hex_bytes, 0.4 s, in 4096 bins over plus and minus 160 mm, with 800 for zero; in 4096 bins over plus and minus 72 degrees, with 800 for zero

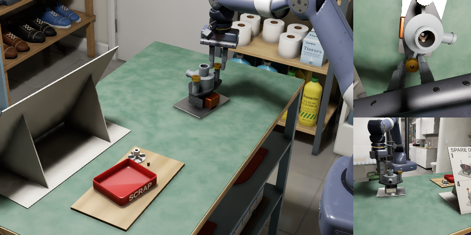R 157 844 1641, 0 100 0, -97 0 25, 26. Camera 969, 2 54 84, 100 -3 0

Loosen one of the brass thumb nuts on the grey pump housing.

8008087FD7FF80045A9FF
